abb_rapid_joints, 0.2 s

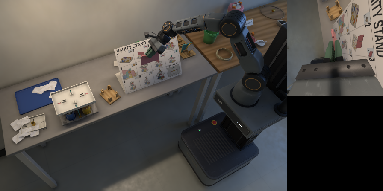R joints 60 34 90 -126 -45 -95, 440 -440 260, 67 -2 -74, -3 -100 0, 4. Torso joints 535. Base. Camera 936 414 1219, -28 -51 -81, -89 46 1
MoveAbsJ [59.9,34.1,90.1,-125.6,-44.7,-94.6], vmax, fine, tool0;
g_MoveTo 4.2;
Set_torso [535.3];
Set_base [0.0,0.0,0.0];

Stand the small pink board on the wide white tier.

MoveAbsJ [59.8,34.1,90.0,-125.7,-44.6,-94.5], vmax, fine, tool0;
g_MoveTo 0.0;
Set_base [58.1,0.0,-0.1];
